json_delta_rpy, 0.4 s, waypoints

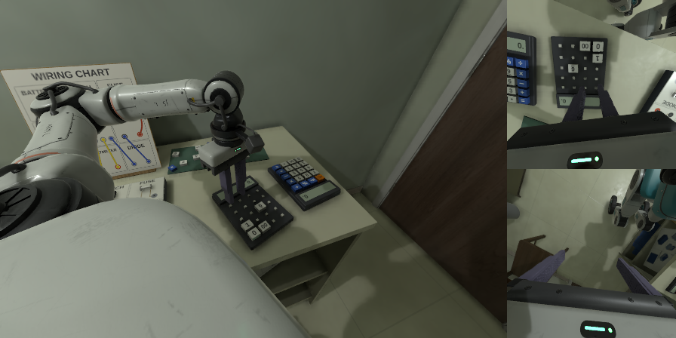R 300 -410 325, 0 0 -100, 0 100 0, 128. L 309 344 70, 0 -1 -100, -100 -10 0, 30. Base. Head 49 40. Camera 126 64 434, 51 57 -64, 75 -66 0

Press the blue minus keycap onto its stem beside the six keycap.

{"right": {"position": {"x": 0.1, "y": 0.0, "z": 0.0}}, "left": {"position": {"x": 35.5, "y": 138.0, "z": 1.0}, "rotation": {"roll": 0.7, "pitch": 0.0, "yaw": 19.1}}, "base": {"forward": -0.1, "left": 0.0, "turn_left": 0.0}}
